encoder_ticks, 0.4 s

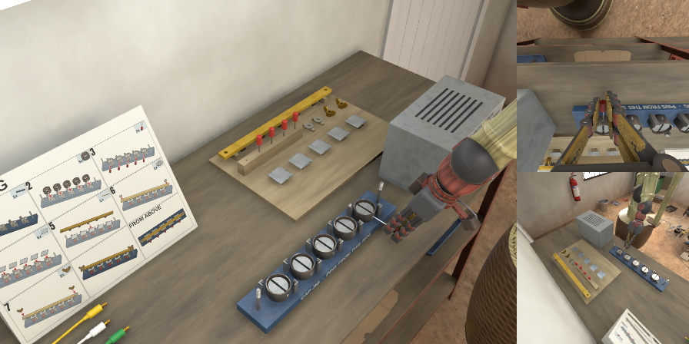R joints -46 -28 59 120 -49 17 81, 329 227 892, 37 7 -93, -20 98 0, 12. Torso joints 190. Base. Camera -99 910 1740, 60 -44 -67, -59 -81 0
1520,1727,2716,3414,1492,2238,2966,12,190,0,0,2048

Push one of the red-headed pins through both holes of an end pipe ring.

1535,1743,2713,3400,1492,2233,2953,7,190,0,0,2048
